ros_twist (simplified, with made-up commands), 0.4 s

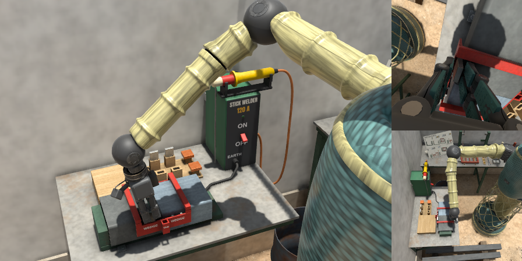R 717 -35 127, -8 -15 -98, 90 -43 0, 22. Base. Camera -63 582 1049, 58 -61 -55, -73 -69 -1

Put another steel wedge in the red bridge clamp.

twist: {linear: {x: 0.055, y: -0.050, z: 0.074}, angular: {x: 0.01, y: 0.00, z: 0.00}}
gripper: {position: 0.034}
cmd_vel: {linear: {x: 0.000, y: 0.000}, angular: {z: 0.000}}
